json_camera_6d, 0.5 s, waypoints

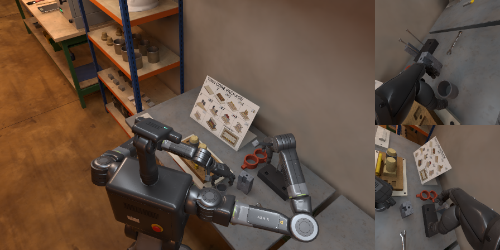R 357 138 1331, 1 73 69, 4 -69 73, 56, tips 15 11 125, 24 82 126, 7 82 126, -10 41 66, -21 39 59. L 172 294 1484, 1 72 69, -100 5 -5, 69, tips 15 -5 124, 23 -89 125, 6 -89 125, -10 -40 66, -21 -39 60. Base. Camera 2185, 0 -72 -69
{"right": {"position": [0.357, 0.138, 1.331], "rotation": [-0.999, -0.022, 0.032, 0.039, -0.686, 0.727], "gripper": 0.056, "thumb": [0.015, 0.011, 0.125], "index": [0.024, 0.082, 0.126], "middle": [0.007, 0.082, 0.126], "ring": [-0.010, 0.041, 0.066], "little": [-0.021, 0.039, 0.059]}, "left": {"position": [0.172, 0.294, 1.484], "rotation": [0.069, 0.689, -0.722, -0.998, 0.053, -0.046], "gripper": 0.069, "thumb": [0.015, -0.005, 0.124], "index": [0.023, -0.089, 0.125], "middle": [0.006, -0.089, 0.125], "ring": [-0.010, -0.040, 0.066], "little": [-0.021, -0.039, 0.060]}, "base": [0.000, 0.000, 0.000]}

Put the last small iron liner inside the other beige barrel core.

{"right": {"position": [0.357, 0.139, 1.331], "rotation": [-0.999, -0.023, 0.032, 0.039, -0.685, 0.727], "gripper": 0.057, "thumb": [0.015, 0.010, 0.125], "index": [0.024, 0.082, 0.126], "middle": [0.007, 0.083, 0.126], "ring": [-0.010, 0.041, 0.066], "little": [-0.022, 0.039, 0.059]}, "left": {"position": [0.173, 0.320, 1.510], "rotation": [0.070, 0.688, -0.722, -0.998, 0.053, -0.046], "gripper": 0.069, "thumb": [0.015, -0.005, 0.124], "index": [0.024, -0.088, 0.125], "middle": [0.006, -0.089, 0.125], "ring": [-0.010, -0.040, 0.066], "little": [-0.021, -0.039, 0.060]}, "base": [0.000, 0.000, 0.000]}
